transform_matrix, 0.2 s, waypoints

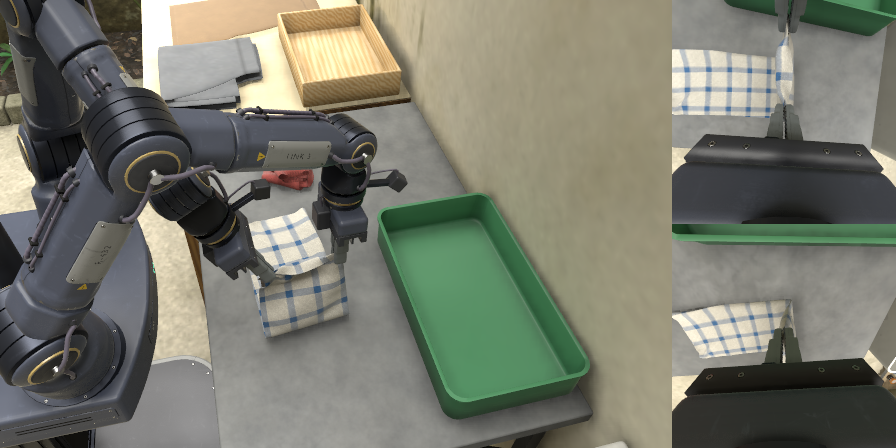R 509 -91 970, -6 -7 -100, 9 -99 7, 4. L 384 -100 968, 46 -5 -88, 4 -100 8, 3. Base. Camera 357 -705 1714, 16 67 -73, 97 -23 0
right matrix: 0.994 0.092 -0.059 0.509 0.088 -0.994 -0.072 -0.091 -0.065 0.066 -0.996 0.970; gripper: 0.004
left matrix: 0.885 0.043 0.464 0.384 0.074 -0.996 -0.049 -0.100 0.460 0.078 -0.885 0.968; gripper: 0.003
base: 0.000 0.000 0.000

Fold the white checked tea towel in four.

right matrix: 0.993 0.100 -0.059 0.505 0.093 -0.989 -0.111 -0.038 -0.069 0.105 -0.992 0.979; gripper: 0.001
left matrix: 0.882 0.030 0.471 0.380 0.080 -0.993 -0.088 -0.048 0.465 0.116 -0.878 0.978; gripper: 0.000
